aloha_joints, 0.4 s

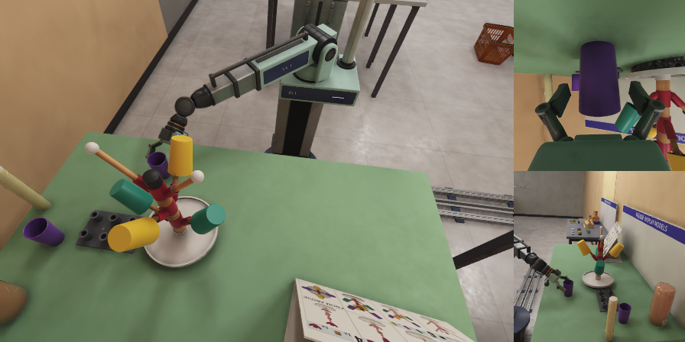R joints 50 83 72 72 43 -38 -54, 613 -527 63, 79 -29 -54, 34 94 0, 94. Torso joints 668. Base. Camera 1118 -115 815, -57 -6 -82, -13 99 2
[0.877, 1.456, 0.072, 0.072, 0.748, -0.669, -0.935, 0.98, 0.668, 0.000, 0.000, 0.000]

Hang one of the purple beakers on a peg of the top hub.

[0.870, 1.444, 0.076, 0.076, 0.752, -0.656, -0.938, 0.98, 0.668, 0.000, 0.000, 0.000]
